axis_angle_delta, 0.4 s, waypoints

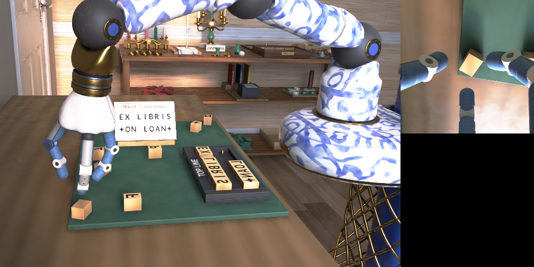R 676 251 76, 14 -7 -99, -90 40 -16, 46, tips 0 -31 146, 27 15 147, -27 15 147. Base. Camera 624 927 377, -20 -93 -32, -98 20 5

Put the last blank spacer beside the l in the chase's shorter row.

position: 1.0 0.4 -0.3; rotation: 0.14 -0.25 0.96 1.6; thumb: 0.0 0.0 0.0; index: 0.0 0.0 0.0; middle: 0.0 0.0 0.0
base: 0.0 0.0 0.0
